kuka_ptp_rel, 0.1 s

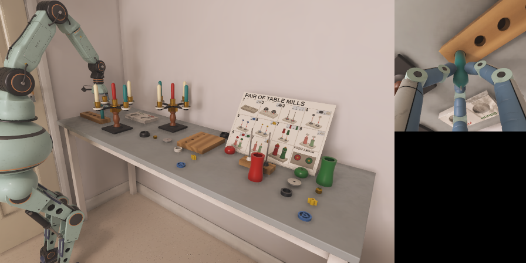R joints -12 23 114 -3 35 -9, 417 90 100, 0 0 -100, 92 40 0, 16, tips 0 -15 146, 14 8 146, -14 8 146. Torso joints 266. Base. Camera -345 -1303 475, 73 59 -33, 63 -77 3

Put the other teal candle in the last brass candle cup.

PTP_REL {A1 -0.03, A2 -1.11, A3 -0.25, A4 0.09, A5 1.37, A6 -0.08}
GRIP(0.6)
